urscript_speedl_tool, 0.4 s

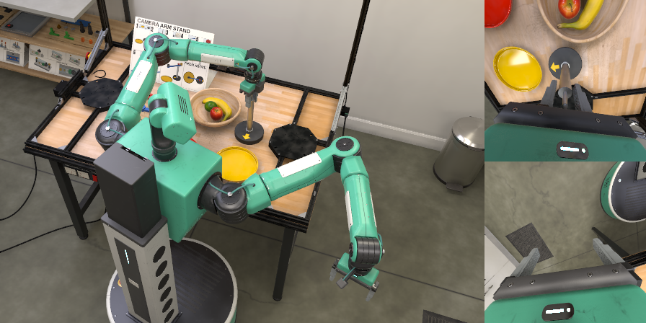R 381 1399 730, 0 100 0, -84 0 55, 110. L 87 1391 1548, 0 100 0, 60 0 80, 34. Base. Camera 1584, 3 75 66, 100 -4 0

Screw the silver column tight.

speedl(in_tool([0.000, 0.000, 0.000, 0.00, 0.00, 0.00]), a=5) # right
rq_move(0) # right
speedl(in_tool([0.001, 0.001, 0.000, 0.00, 0.00, -0.01]), a=5) # left
rq_move(254) # left
set_base([0.000, 0.000, 0.000])
